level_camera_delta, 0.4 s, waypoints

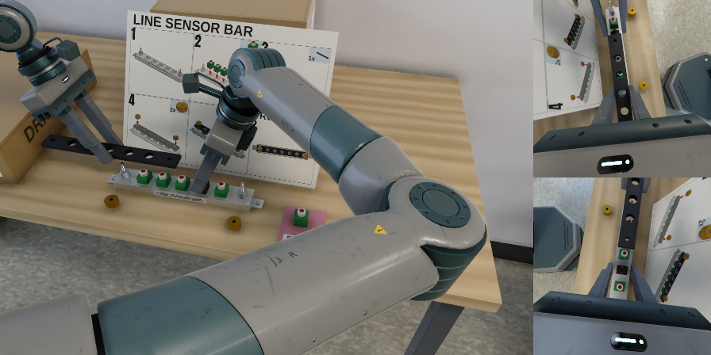R -120 553 584, -42 91 8, 21 1 98, 42. L -297 521 625, 41 91 -9, -22 0 -98, 31. Camera 604, 0 69 73, 100 -1 0

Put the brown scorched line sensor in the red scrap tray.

R499514501501500500500 L499499500500500500469
